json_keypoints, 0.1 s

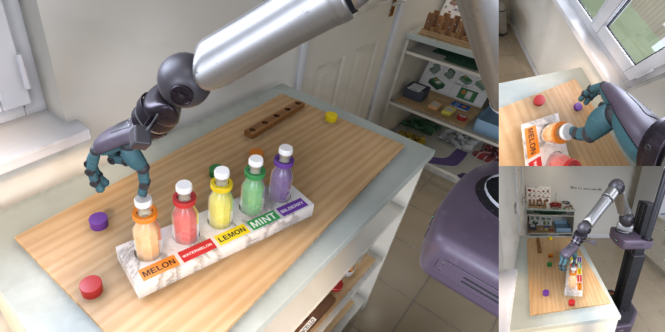R 578 391 1037, 0 0 -100, 85 53 0, 57, tips 15 10 124, 23 82 125, 6 82 125, -10 40 66, -22 39 59. Base. Camera 86 649 1491, 51 -62 -60, -73 -68 7
{"arm": {"points": [577.9, 391.2, 1157.2, 545.4, 370.9, 1037.2, 610.3, 411.9, 1037.3], "thumb": [14.9, 10.5, 124.2], "index": [23.4, 82.2, 125.4], "middle": [6.3, 82.3, 125.5], "ring": [-9.7, 39.9, 65.8], "little": [-21.6, 39.4, 59.1]}, "base": [0.0, 0.0, 0.000]}

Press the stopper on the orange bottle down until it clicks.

{"arm": {"points": [576.5, 390.5, 1141.7, 544.5, 370.4, 1021.7, 608.6, 410.9, 1021.7], "thumb": [15.1, 11.4, 124.3], "index": [23.3, 82.1, 125.4], "middle": [6.2, 83.1, 125.4], "ring": [-9.7, 39.7, 65.7], "little": [-21.5, 39.3, 58.4]}, "base": [-0.1, -0.1, 0.000]}
